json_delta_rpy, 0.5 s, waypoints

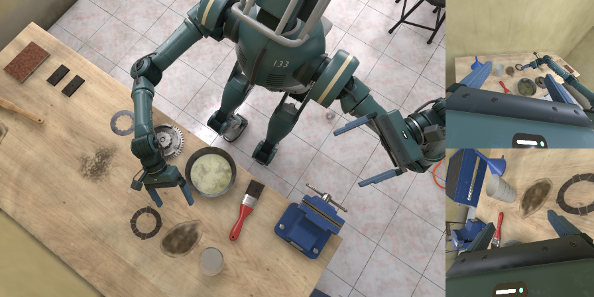R 621 23 130, 36 68 -64, 52 -72 -47, 110. L 321 337 469, 80 -53 -29, -53 -84 6, 110. Camera 621 208 1130, -22 -16 -96, -58 81 0

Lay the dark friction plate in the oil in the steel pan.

{"right": {"position": {"x": 36.0, "y": 1.3, "z": -45.0}, "rotation": {"roll": -16.8, "pitch": -7.8, "yaw": -1.8}}, "left": {"position": {"x": -0.1, "y": 0.0, "z": 0.1}}}
